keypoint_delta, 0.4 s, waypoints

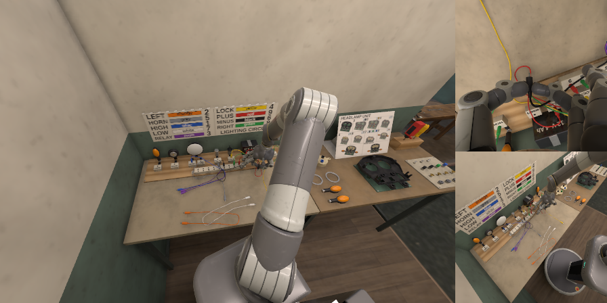R 185 784 653, -10 99 5, -96 -11 24, 4, tips 0 -17 159, 30 94 176, 0 11 161, -30 94 176. Base. Camera 890, 0 71 71, 100 0 0

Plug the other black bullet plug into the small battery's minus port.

R523497541492486572500487558t500517488i500500500m500477485r500500500 B500500500
